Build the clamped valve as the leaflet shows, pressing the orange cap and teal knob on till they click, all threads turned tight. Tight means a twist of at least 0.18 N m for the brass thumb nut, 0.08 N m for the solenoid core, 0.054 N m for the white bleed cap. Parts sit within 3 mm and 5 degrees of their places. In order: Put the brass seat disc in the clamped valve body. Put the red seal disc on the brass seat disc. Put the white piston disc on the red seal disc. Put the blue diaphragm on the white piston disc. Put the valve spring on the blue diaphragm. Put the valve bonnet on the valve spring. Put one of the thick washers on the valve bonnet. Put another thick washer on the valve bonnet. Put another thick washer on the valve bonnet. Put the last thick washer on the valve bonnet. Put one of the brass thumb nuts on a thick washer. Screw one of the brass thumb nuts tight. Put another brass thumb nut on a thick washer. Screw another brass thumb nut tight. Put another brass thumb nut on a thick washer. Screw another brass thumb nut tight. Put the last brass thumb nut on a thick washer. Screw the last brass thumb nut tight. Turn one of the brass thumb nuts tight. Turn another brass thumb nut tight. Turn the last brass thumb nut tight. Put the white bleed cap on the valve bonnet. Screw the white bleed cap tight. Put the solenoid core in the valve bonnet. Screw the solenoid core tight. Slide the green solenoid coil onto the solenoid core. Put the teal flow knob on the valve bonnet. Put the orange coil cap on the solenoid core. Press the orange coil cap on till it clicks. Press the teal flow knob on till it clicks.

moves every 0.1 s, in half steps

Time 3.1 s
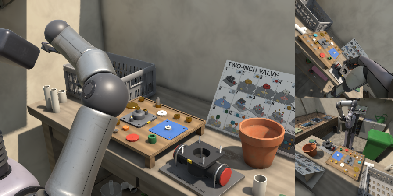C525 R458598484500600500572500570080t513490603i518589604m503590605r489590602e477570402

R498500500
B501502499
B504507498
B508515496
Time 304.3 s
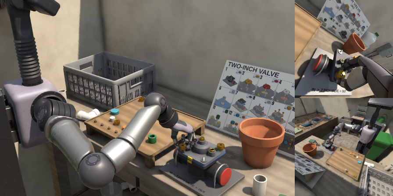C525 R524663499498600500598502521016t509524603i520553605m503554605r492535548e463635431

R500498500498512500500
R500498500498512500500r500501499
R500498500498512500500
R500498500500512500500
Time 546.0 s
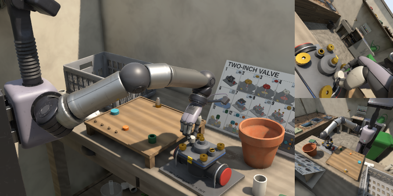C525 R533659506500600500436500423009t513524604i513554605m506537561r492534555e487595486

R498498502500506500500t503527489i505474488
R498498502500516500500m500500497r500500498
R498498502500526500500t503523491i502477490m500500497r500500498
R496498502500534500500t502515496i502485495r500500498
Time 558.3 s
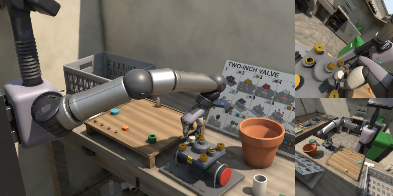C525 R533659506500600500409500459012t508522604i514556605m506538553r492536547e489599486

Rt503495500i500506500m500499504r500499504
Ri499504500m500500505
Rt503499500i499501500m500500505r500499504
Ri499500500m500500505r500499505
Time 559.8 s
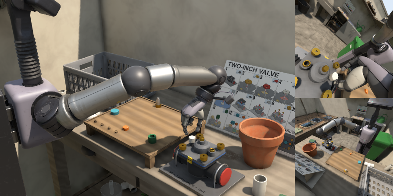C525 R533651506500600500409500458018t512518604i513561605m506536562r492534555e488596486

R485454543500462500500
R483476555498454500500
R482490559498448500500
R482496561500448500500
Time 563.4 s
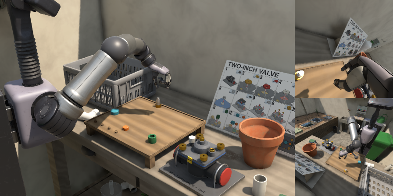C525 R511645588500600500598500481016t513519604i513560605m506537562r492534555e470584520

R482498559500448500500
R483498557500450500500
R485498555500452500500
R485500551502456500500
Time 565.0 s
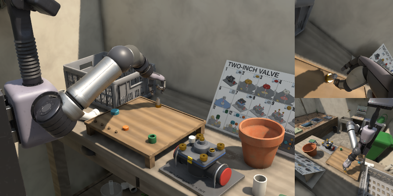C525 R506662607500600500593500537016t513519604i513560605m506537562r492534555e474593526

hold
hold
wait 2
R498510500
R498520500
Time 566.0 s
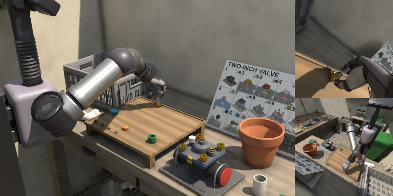C525 R506668607500600500593500537016t513519604i513560605m506537562r492534555e475596528

R498524500
R498520498
R498516500
R498510500
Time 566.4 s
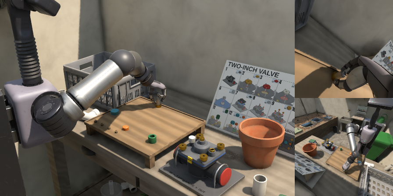C525 R506671607500600500593500537016t513519604i513560605m506537562r492534555e475597528

R498506500
hold
hold
Rt500503500i500496500
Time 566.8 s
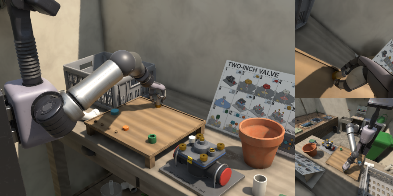C525 R506672607500600501593500537016t513519604i513560605m506536562r492534555e475598529

Rt500504500
Rt500504500i500495500
Rt500504500i500495500
Rt500504500i500495500
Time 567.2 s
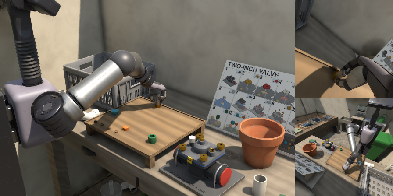C525 R506672607500600500593500537010t513523604i513555605m506536562r492534555e475598529

Ri500495500
Rt500503500i500499500
Rt500504499i501494498
Rt500511497i502488496m500500498r500500498
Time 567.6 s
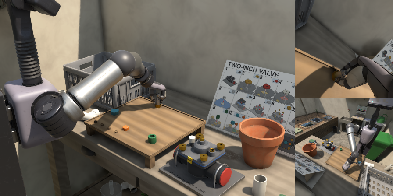C525 R506672607500600500593500537006t513525604i513552605m506537562r492534555e475598529

Rt501516494i503483493m500500497
Ri503484494r500500497
Rt502516495i503484494m500500497
Rr500500498
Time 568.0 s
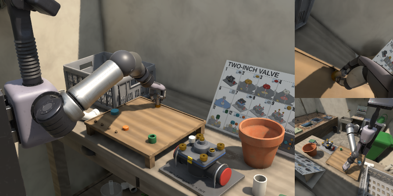C525 R506672607500600500593500537005t513526604i514551605m506537559r492534552e475598529

Rm500500497r500500498
Rr500500498
hold
Rm500500497r500500498
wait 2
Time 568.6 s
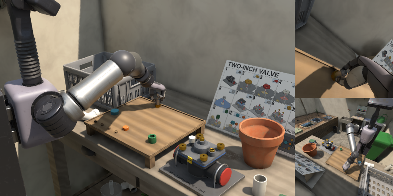C525 R506672607500600500593500537005t513526604i514551605m506537554r492534549e475598529

R498492500m500501498r500501498
R498486500
R498476500
R498470500
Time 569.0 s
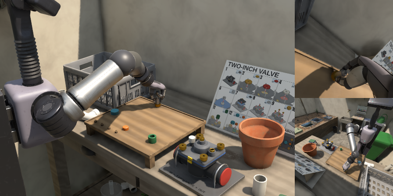C525 R506671607500600501593500537005t513526604i514551605m506538553r492535547e475597528

R498460500r500501499
R498448500
R498430500
R498410500
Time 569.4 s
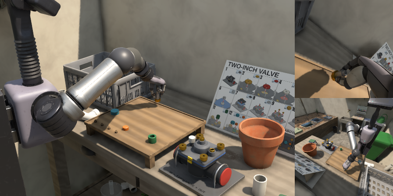C525 R506664607500600501593500537005t513526604i514551605m506538553r492536547e475594527

R496388500
R496366500t503516494
R496354498
R498350496
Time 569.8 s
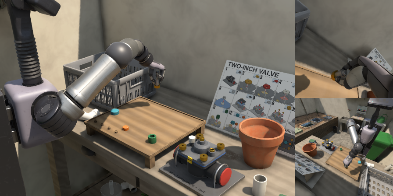C525 R506645607500600501593500537005t514526604i514551605m506538552r492536547e473588524

R503354478
R511364457
R523396419
R535432390e512458399
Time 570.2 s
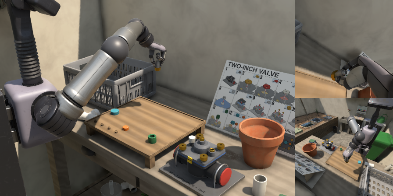C525 R508624602500600501593500537005t514526604i514551605m506538552r492536547e471582518

R542464368
R547484359
R547494357498500500500
R547498357
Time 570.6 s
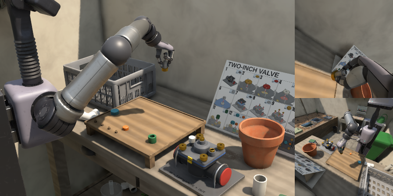C525 R515620581500600501593500537005t514526604i514551605m506538552r492536547e474578498

R547498357
R547498357
R547498357
R545500356
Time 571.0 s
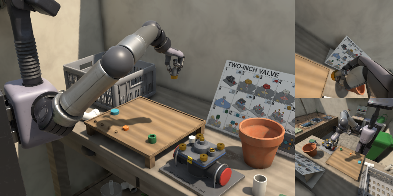C525 R523620559500600500593500537005t514526604i514551605m506538552r492536547e476580478

R545500356
R545498356
R547498357
R547498357
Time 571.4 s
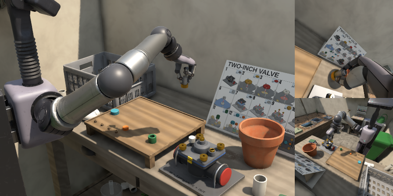C525 R531620536500600500593500537005t514526604i514551605m506538552r492536547e475587460

R547500357
R547498359e487572421
R547498359e488574431
R546502361e492578441
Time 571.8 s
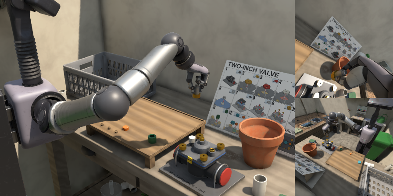C525 R538620517500600500593500537005t514526604i514551605m506538552r492536547e474598448

R544516368e489574449
R539532382
R530558408
R520576437
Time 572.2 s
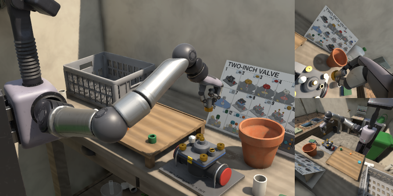C525 R546624495500600500593500537005t514526604i514551605m506538552r492536547e472609440

R510590465
R505592484
R500586496
R498580500
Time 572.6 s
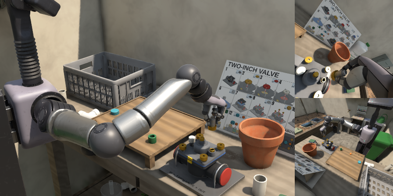C525 R547638490500600500593500537005t514527604i514551605m506538552r492536547e470617437

R498568502
R498560502
R498550502
R498542502
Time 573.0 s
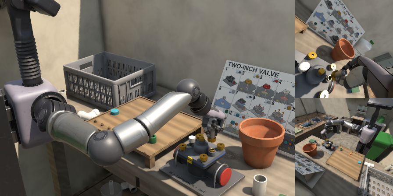C525 R547648490500600500593500537005t514527604i514551605m506538552r492536547e469621435

R498532502
R498522502
hold
hold
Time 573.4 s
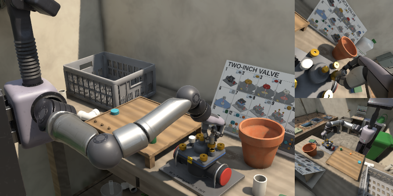C525 R547653490500600500593500537005t514527604i514551605m506538552r492536547e469623434

hold
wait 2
R500500500
R502502498
R502504498
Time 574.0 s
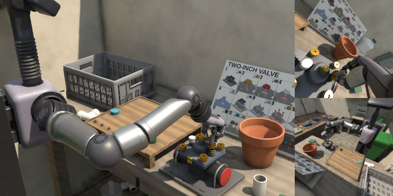C525 R547653490500600500593500537005t514527604i514551605m506538552r492536547e469623434

R502508498
R500510500
R498512500
R498512502
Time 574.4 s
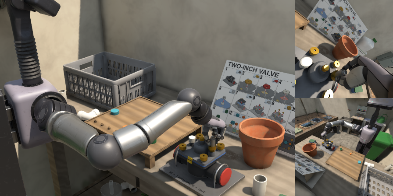C525 R548655490500600500593500537005t514527604i514551605m506538552r492536547e469623434

R498512502
hold
R498504502
hold
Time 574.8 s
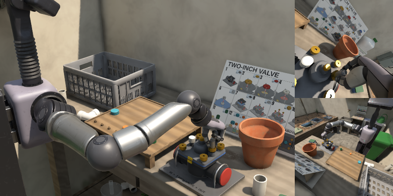C525 R548656490500600500593500537005t514526604i514551605m506538552r492536547e468624434

R500498502t501515495
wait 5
R496500504500502500500
R494500506500510500500
R494500506500544500500
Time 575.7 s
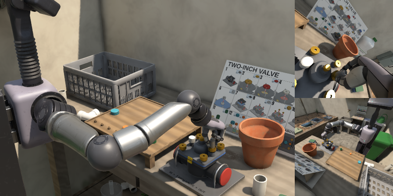C525 R548656490500600500593500536005t514526604i514551605m506538552r492536547e469624434

R496500506500582500500
R496500506500614500500
R498500506500632500500
R498500504500640498500
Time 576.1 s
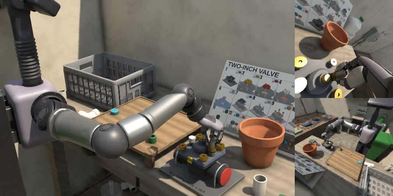C525 R547656490499600500598501479005t511527604i514551605m506538552r492536547e472618438

R498500504498644498500
R498500504498644498500
R500500504498644498500
R500500504498644498500t505515495
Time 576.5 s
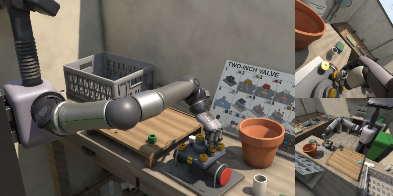C525 R547656490500600501556501417005t511526604i514551605m506538552r492536547e481605452

R500500504498638500500t504512497i501487496
R500500504498604500500t501504499i500496499
R500500504498558500500t500499500i500501500e517488553
R500500504500486498500t500498500i501502500
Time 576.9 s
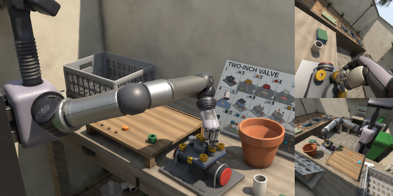C525 R548656490500600500508500400007t511525604i513553606m506538552r492536547e487602467

R498500502500426498500i501502500
R496498502500384500500
R494498502500364500500
R494498502500358500500t500501500
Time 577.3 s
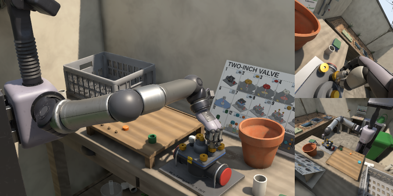C525 R548656490500600500561500421010t511524604i514554606m506538552r492536547e482602456

R496498504500358498500
R496498504498358498500
R498498504498358498500
R498498502498358498500
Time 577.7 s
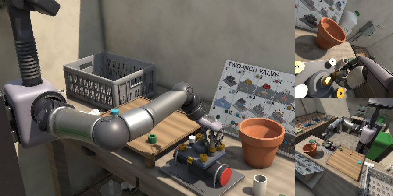C525 R547656490499600500599501484009t511525604i514555606m506538552r492536547e473613440

R498496502498364498500t501503501i499496500m499499510r500498509
R500496502500402496500t501504501i498500500
R500496502500452496500t501504500
R498498502500518498500t501505498i501493498r500500502
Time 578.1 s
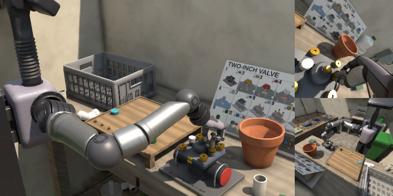C525 R547656490500600500595500532006t512526605i513555606m505536561r492534555e469623434

R500500502500572500500t501511496i502486496m500500499r500500498
R500502502500612502500t502516494i503481494m500500497
R500500502500630500500r500500497e543418555
R500500502498640498500t503517494m500500497
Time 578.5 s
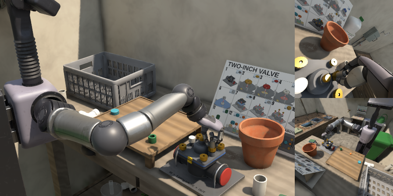C525 R547656490499600500598501478004t512528604i513552606m505536558r492534552e472616438

R500500502498642498500r500500498
R500500502498644498500m500500497r500500498
R500500502500642498500
R500500502500642498500t502516494m500500498r500500498
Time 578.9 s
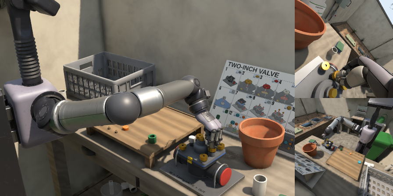C525 R547656490499600500555501417004t512527604i513552605m505537555r492534550e480603454

R500500502500636498500t502513496i502488496
R498500502498602498500t501505499i501496499m500500501r500501500
R498500504498556498500t501500500i500501500r500500501
R498500502500484500500t501498500i499503500
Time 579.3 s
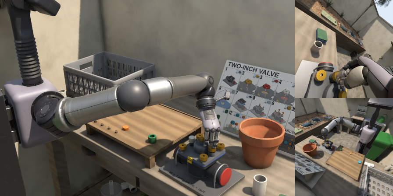C525 R547656490500600499507499400006t511526604i514553606m505537556r492534550e486600468

R498498502500424500500t501497500i499503500
R498498500500382500500e458516401
R496496502500364500500
R496498502500358498500
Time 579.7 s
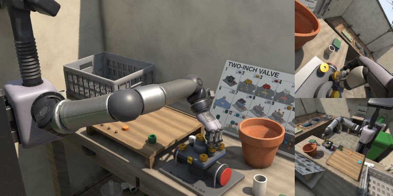C525 R548656490499600500561500420010t512523604i513555606m505537556r492534550e482602457

R496496504500358498500
R496498504500358498500
R496498504498358498500
R496498504498356498500m500500502r500500503
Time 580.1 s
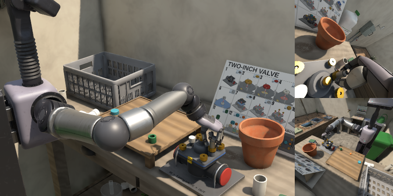C525 R547656490499600500599501484010t512523604i513555606m505537556r492534550e473613440

R498498502498364498500t501505500i500495500m500500506r500500505
R500496502500402496500i500494500
R500496502500452496500t501505500i500497500
R500500502500518498500t500502499i501494498
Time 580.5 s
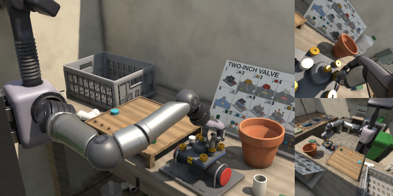C525 R547656490500600500595500532006t513526605i512554606m505536561r492534555e469623434

R498500504500572500500t500509497i502488496m500501500r500500499
R500500504500610500500t501515494i503482493m500500497r500500497
R498500504500632500500t502516494i503482493
R500500502498640500500t502516494m500500497e551402577
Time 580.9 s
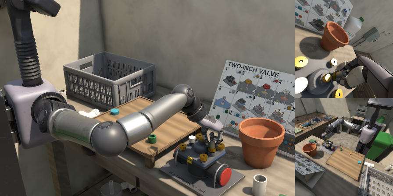C525 R547656490499600501598501479004t512527604i513552605m505537558r492534553e472616438

R500498502498644498500t503516495m500500497r500500498
R500498502498644498500r500500498
R500498502498644498500t503511497i502488496m500500498r500500498
R500498502498642498500t503513496i502487496m500500498r500500498
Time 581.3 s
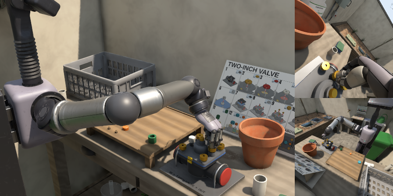C525 R547656490499600501555501417005t512526604i514551605m505537556r492534550e480603453

R500498502498636498500t502511497i501490497
R500498504498602498500t501504499i500497499m500500501r500500501
R498498504498556500500t500499500i500501500
R498498502500484500500t501498500i500502500
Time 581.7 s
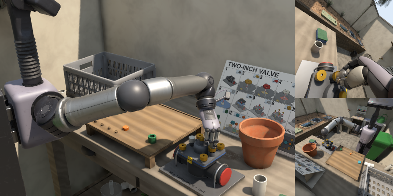C525 R548656490500600500507500400007t511525604i513553606m505537556r492534551e486600468

R498498502500424500500t501498500i500502500
R496498500500382500500e458516399
R494498502500364500500
R494498502500358498500
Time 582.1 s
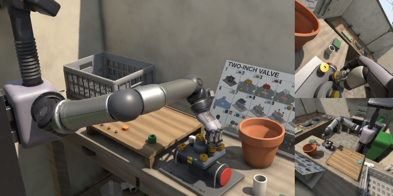C525 R548656490499600500561501421010t512523604i513555606m505537556r492534551e482602457

R496498504500358498500
R496498504500358498500
R496498504498358498500
R498498504498358498500m500500502r500500502
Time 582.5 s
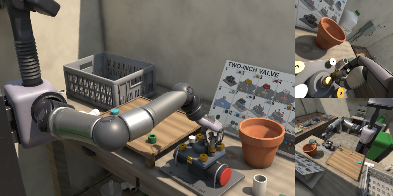C525 R547656490499600501597501475010t512524604i513555606m505537556r492534551e473613440

R498498502498364496500m500499503
R500496502500400496500m500500502
R500496500500440496500m500500502
hold
